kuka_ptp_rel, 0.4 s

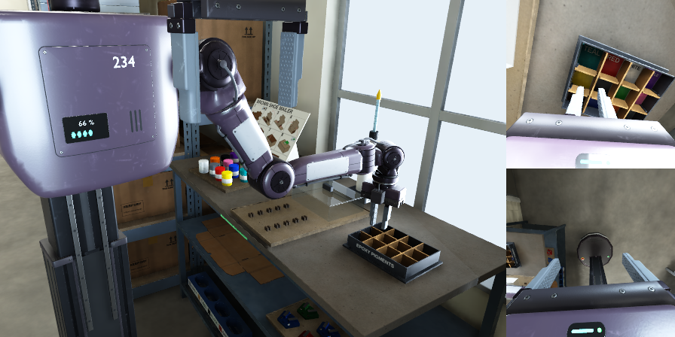R joints 164 -4 -137 89 -30 74 -166, 443 27 540, 0 0 -100, 0 -100 0, 110. L joints 8 26 76 68 -22 -95 43, 218 719 78, 0 0 -100, 99 14 0, 24. Torso joints 814. Base. Camera 730 -206 608, -71 61 -35, 65 76 1

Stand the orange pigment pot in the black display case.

L: PTP_REL {A1 -0.67, A2 -0.90, A3 2.07, A4 5.08, A5 6.55, A6 -3.93, A7 7.30}
L: GRIP(56.2)
